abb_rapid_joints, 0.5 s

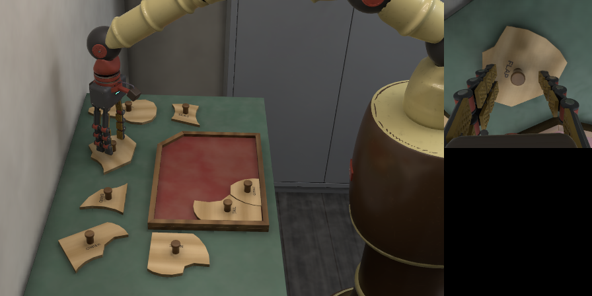R joints 2 62 16 47 0 55 18, 823 -25 46, 0 0 -100, -35 -94 0, 60. Torso joints 307. Base. Camera 421 1281 1017, 7 -80 -59, -99 -11 4
MoveAbsJ [1.9,61.6,16.0,47.3,-0.1,54.8,18.5], vmax, fine, tool0;
g_MoveTo 59.7;
Set_torso [307.0];
Set_base [0.0,0.0,0.0];

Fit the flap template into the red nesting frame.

MoveAbsJ [1.9,62.4,16.0,46.9,-0.1,54.4,18.6], vmax, fine, tool0;
g_MoveTo 7.9;
Set_base [0.1,-0.2,0.0];
